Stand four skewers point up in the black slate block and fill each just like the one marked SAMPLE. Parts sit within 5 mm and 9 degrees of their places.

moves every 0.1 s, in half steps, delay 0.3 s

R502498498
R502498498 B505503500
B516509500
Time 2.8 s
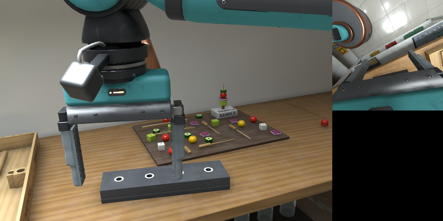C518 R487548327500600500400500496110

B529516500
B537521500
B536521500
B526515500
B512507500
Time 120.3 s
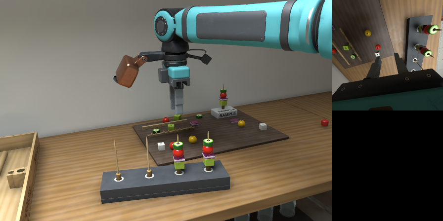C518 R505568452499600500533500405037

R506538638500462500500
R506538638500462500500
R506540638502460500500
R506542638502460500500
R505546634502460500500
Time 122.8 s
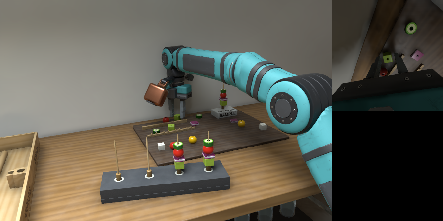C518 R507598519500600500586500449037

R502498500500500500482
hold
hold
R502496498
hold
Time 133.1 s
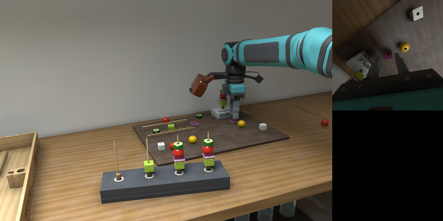C518 R561598507500600500501500400039

R502502498
R502500498
R502500498500500500484
hold
hold
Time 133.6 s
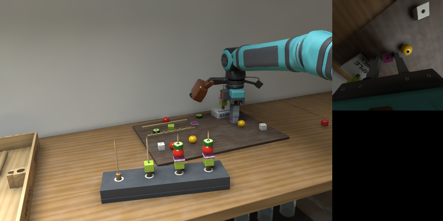C518 R561601507500600500501500400039

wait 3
R501476496
R496454489
R479432468
R462424445
R445428424500498500500
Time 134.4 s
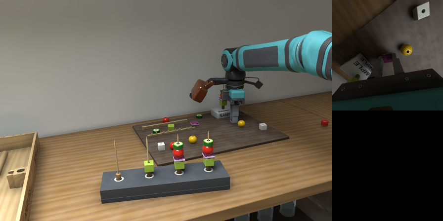C518 R561599506500600500501500400025

R436436409500496500500
R428444401
R427450395500496500500
R425454393500496502500
R425458393498496502500
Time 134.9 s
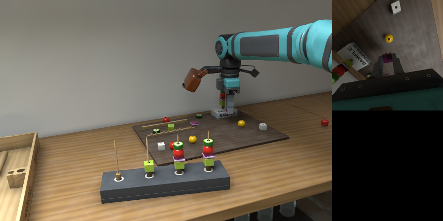C518 R551586494500600500502500400025

R425462393498496502500
R425464393498496500500
R422466392500496500500
R422466390500496500500
R422468390
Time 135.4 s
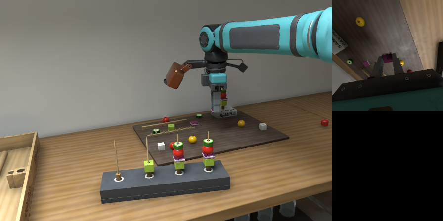C518 R533576470500600500505500400025

R422468392498496502500
R422472392498496502500
R422474392498496502500
R422474390498496500500
R422476390
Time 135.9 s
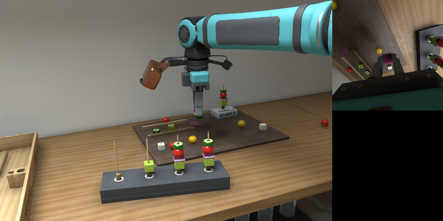C518 R518571449500600500508500400025

R422476390500496500500
R422478390
R427480397
R433486406498498502500
R444490420
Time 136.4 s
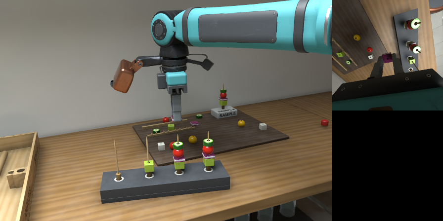C518 R501566427501600500510500401025

R453492432
R467494450
R476494464
R488496480
hold
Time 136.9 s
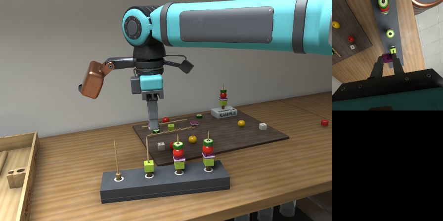C518 R488564408500600500512500401025

hold
hold
R502506498
R504514497
R504522499
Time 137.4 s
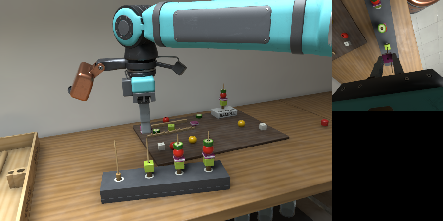C518 R486564406500600500512500401025

R504524499
R502530500
R502538498
R502550498
R502562498
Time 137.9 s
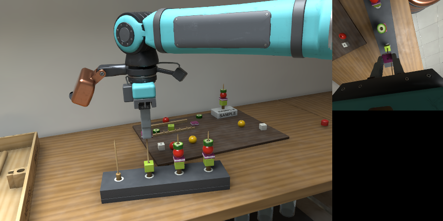C518 R486569406500600500512500401025

R502562498
R502556498
R502540498
R502528498
hold
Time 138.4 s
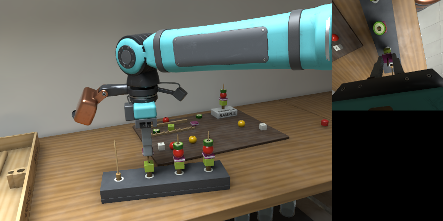C518 R486581406500600500512500401025

hold
hold
hold
R502498498500500500514
hold
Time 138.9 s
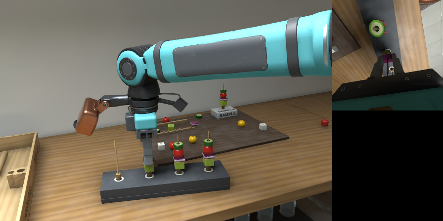C518 R486585406500600500512500401025

hold
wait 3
R502476500
R502452500
R504420499
R504400501
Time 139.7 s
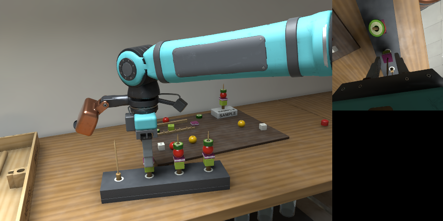C518 R486584406500600500512500401039

R509394512
R513404534
R524440565
R531480592
R539514608
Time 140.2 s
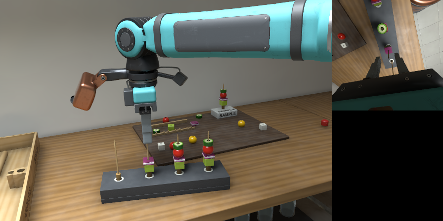C518 R487566408500600500512500401039

R542532614
R542544612502500500500
R539552610
R538560604
R537568600
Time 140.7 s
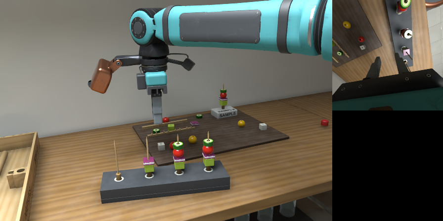C518 R494569432500600499512499401039

R532574585
R527576570
R518572549
R515562532
R508550517
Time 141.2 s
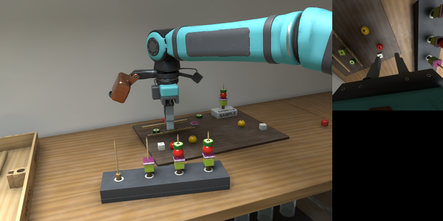C518 R501584451500600500512500401039

R506534507
R502518502
hold
hold
hold
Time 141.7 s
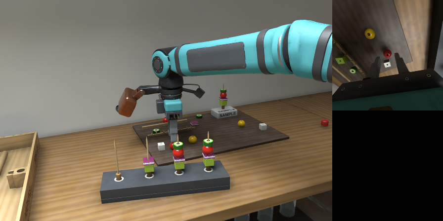C518 R502593454500600500512500401039

hold
R502510500
R504522499
R504530499
R502530498
R502524498
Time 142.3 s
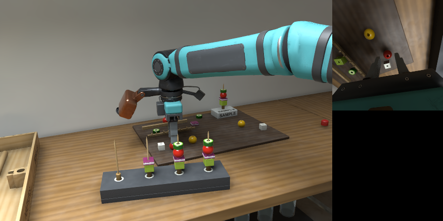C518 R502595454500600500512500401039

R502516498
hold
R502502498
hold
R502498498500500500497
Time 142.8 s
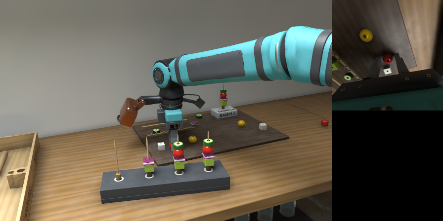C518 R502600454500600500512500401039

R502498498500500500496
R502496498500500500497
hold
R502496500500500500497
hold
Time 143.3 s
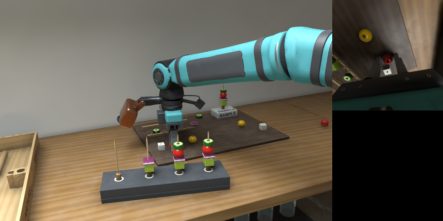C518 R502600454500600500512500401033

R504498499500500500497
hold
R502496498500500500497
R502496498
hold
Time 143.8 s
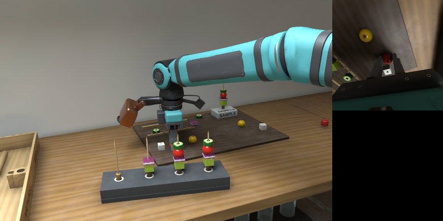C518 R502600454500600500512500401027

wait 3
R501476494
R497454486
R491432467
R484420444
R477416421
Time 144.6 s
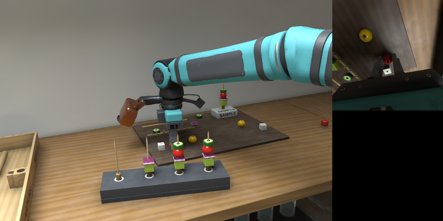C518 R502596453500600500512500401025

R473416408
R469418400
R468420396
R468424394
R468428394
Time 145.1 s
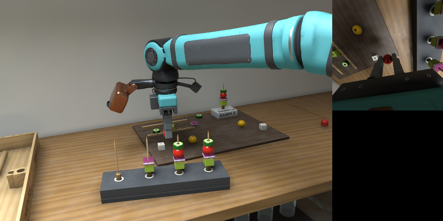C518 R497581439500600500512500401025

R468438396
R470446404
R474458415
R479470429
R487480446
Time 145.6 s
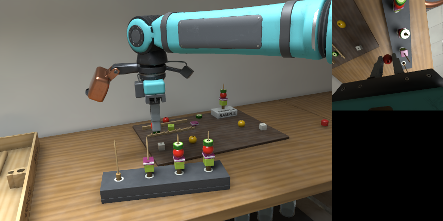C518 R490567418501600500512500401025

R489488459
R495494477
hold
hold
hold
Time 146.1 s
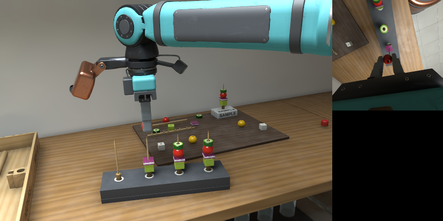C518 R486564407500600500512500401025

R502506498
R504514497
R504520497
R504522497
R502528498
R502534498
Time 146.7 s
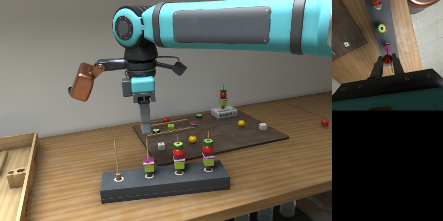C518 R486565406500600500512500401025

R502544500
R502552498
R502554498
R502548498
R502536498
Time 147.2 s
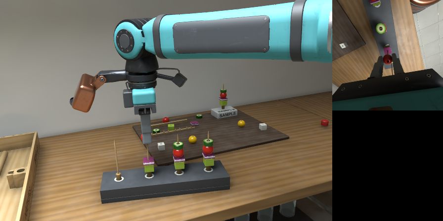C518 R486573406500600500512500401025

R504522499
hold
R502502500
R502498498
hold
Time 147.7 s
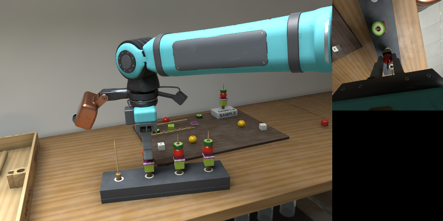C518 R486582406500600500512500401025

hold
R502498498500500500515
hold
hold
hold
hold
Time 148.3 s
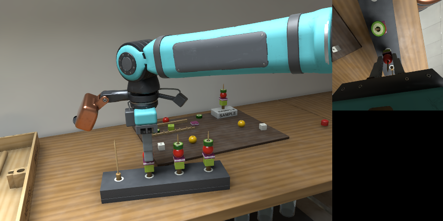C518 R486582406500600500512500401040

hold
R502474498
R504448499
R504416501500494502500
R508396511500488502500
R516396538500476500500
R527410570500466500500
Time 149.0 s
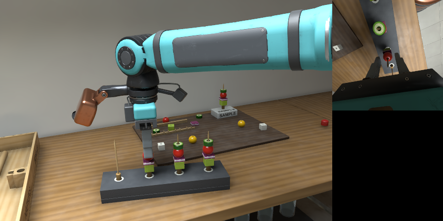C518 R486573407500600500513500401040

R537436599500458500500
R547456617500456500500
R551474626502458500500
R552486630502462500500
R552498630502464500500
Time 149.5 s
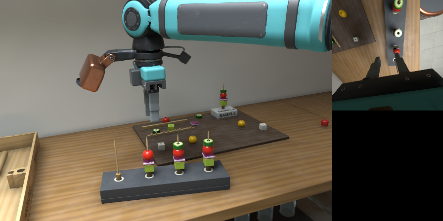C518 R491559421499600500535500406040

R552506630500466498500
R552514630500468498500
R551518628502470500497
R551522628502472500497
R551526626502474500500
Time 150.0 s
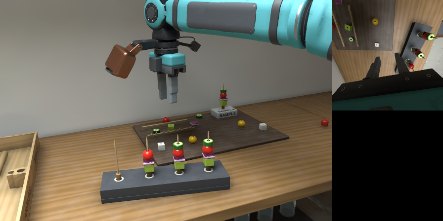C518 R501559448500600499559500419040

R549534627502476500500
R549538625502476500500
R548542623502480500500
R550544622502482500500
R548548621
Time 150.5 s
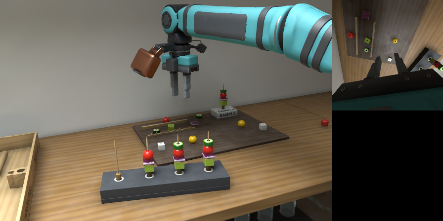C518 R512566478499600500574500433037

R547552619
R547558617
R546560615
R542562606
R538562594
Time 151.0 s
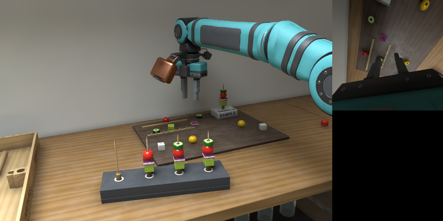C518 R522577503499600500578500438037

R530556573
R524550556
R516540538
R511530522
R508518511500500500500
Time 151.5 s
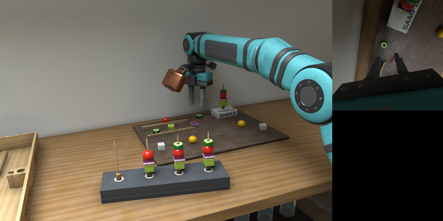C518 R528590521500600500578500438037

hold
R502500500
hold
hold
hold
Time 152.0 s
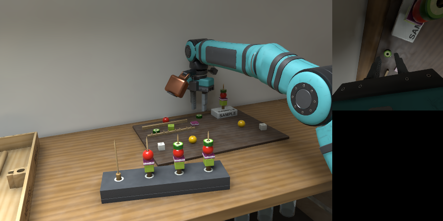C518 R529593523500600500578500438037

R504510497
R504522497
R504532499
R502532500
R502526498
R502516498
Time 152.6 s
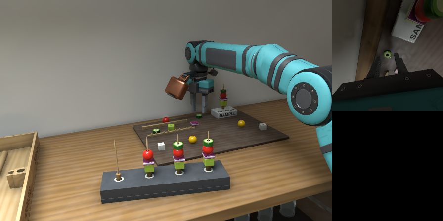C518 R529596523500600500578500438037

R502508498
hold
hold
R502498498500500500485
hold
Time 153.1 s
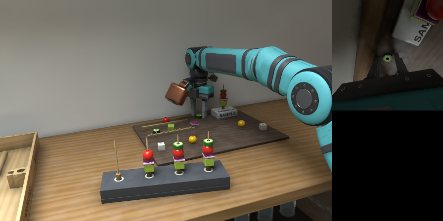C518 R529601523500600500578500438037

hold
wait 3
R500476490
R495458477
R483442446
R471440418
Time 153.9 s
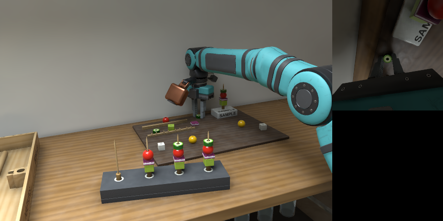C518 R529601523500600500578500438024

R461440392
R456444378
R457448372
R454450369
R454452367
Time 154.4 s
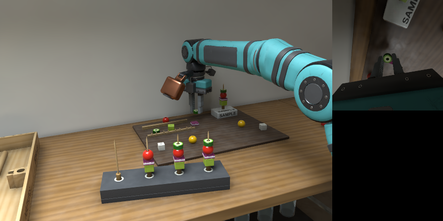C518 R524590509500600500578500438024

R454454367
R454456367
R454458367
R454458367
R453460365
